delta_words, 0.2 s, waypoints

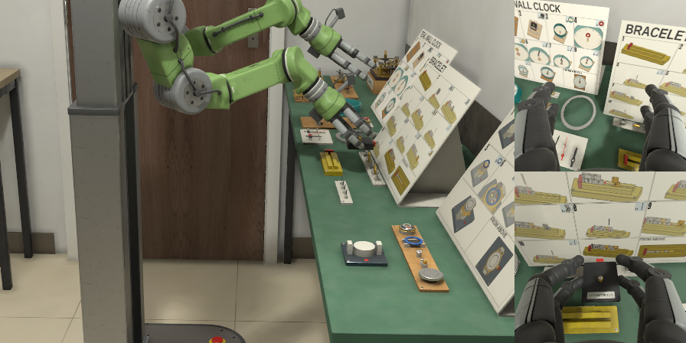R 268 492 1699, 74 67 0, 0 0 -100, 46, tips 18 -31 147, 18 31 147, -18 33 147, -18 -33 147. L 271 357 1896, 80 58 17, 21 0 -98, 126, tips 18 74 147, 18 -74 147, -18 -74 147, -18 74 147. Base. Camera 587, 1 33 94, 100 -2 0

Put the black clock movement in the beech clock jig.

R right 0 open 1t500500500i500501500m500463487r500535488 L right 0 tipaway 0t500500500r500500500 B499508500
